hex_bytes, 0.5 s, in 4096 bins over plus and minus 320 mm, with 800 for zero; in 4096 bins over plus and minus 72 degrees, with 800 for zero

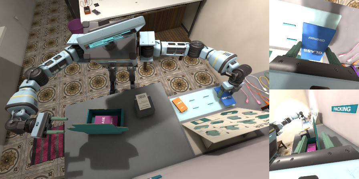R -372 605 146, 99 11 2, 2 0 -100, 50. L 595 802 395, 6 98 -20, 98 -2 22, 82. Base. Camera 862, -4 87 49, 100 4 0

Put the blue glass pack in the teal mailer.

8008008008008008008AA79B58D67A84A7F0956482800800800
